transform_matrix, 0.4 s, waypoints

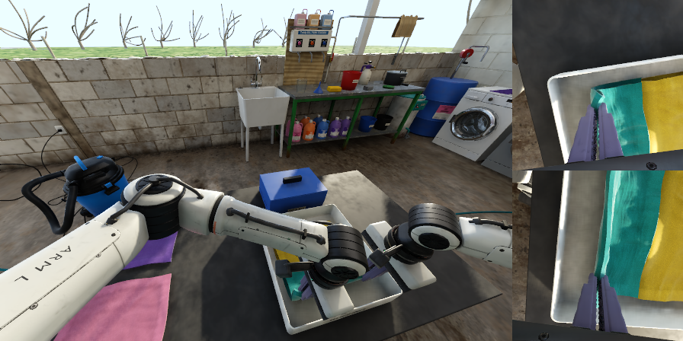R 359 -300 58, 10 2 -100, 97 23 10, 5. L 316 -125 57, 9 3 -100, 97 23 10, 4. Base. Head 0 37. Camera 157 0 571, 80 0 -61, 0 -100 0
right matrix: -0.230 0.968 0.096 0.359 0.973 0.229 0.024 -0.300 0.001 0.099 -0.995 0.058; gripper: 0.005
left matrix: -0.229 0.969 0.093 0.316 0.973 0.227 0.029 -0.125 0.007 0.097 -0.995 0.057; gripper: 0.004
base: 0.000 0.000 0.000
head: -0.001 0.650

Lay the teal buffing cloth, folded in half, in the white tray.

right matrix: -0.238 0.970 0.048 0.341 0.971 0.238 0.010 -0.304 -0.002 0.049 -0.999 0.039; gripper: 0.002
left matrix: -0.228 0.973 0.045 0.299 0.974 0.228 0.012 -0.129 0.002 0.047 -0.999 0.039; gripper: 0.002
head: -0.015 0.650
